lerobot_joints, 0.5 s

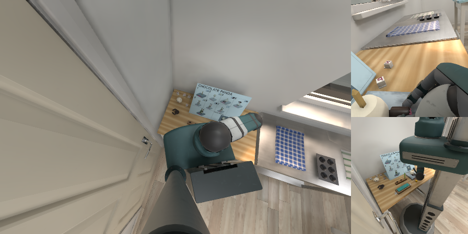R joints 77 113 119 -108 68, 151 -222 39, 67 -40 -62, -57 -82 -9, 5, tips 15 33 125, 16 61 125, 7 45 63. Torso joints 961. Base. Camera -5 163 1027, 36 -6 -93, -17 -98 0
{"j1.pos": 76.5, "j2.pos": 113.2, "j3.pos": 118.6, "j4.pos": -108.3, "j5.pos": 68.5, "grip.pos": 5, "thumb_x.pos": 15.0, "thumb_y.pos": 33.2, "thumb_z.pos": 124.6, "index_x.pos": 16.0, "index_y.pos": 60.6, "index_z.pos": 125.3, "middle_x.pos": 6.8, "middle_y.pos": 45.4, "middle_z.pos": 62.9, "t1.pos": 961.3, "forward.pos": 0.0, "left.pos": 0.0, "turn_left.pos": 0.0}

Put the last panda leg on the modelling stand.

{"j1.pos": 75.5, "j2.pos": 112.6, "j3.pos": 118.2, "j4.pos": -107.5, "j5.pos": 68.6, "grip.pos": 0, "thumb_x.pos": 16.1, "thumb_y.pos": 41.0, "thumb_z.pos": 122.4, "index_x.pos": 16.7, "index_y.pos": 54.9, "index_z.pos": 123.8, "middle_x.pos": 6.8, "middle_y.pos": 44.4, "middle_z.pos": 64.4, "t1.pos": 961.2, "forward.pos": 0.0, "left.pos": 0.0, "turn_left.pos": 0.0}
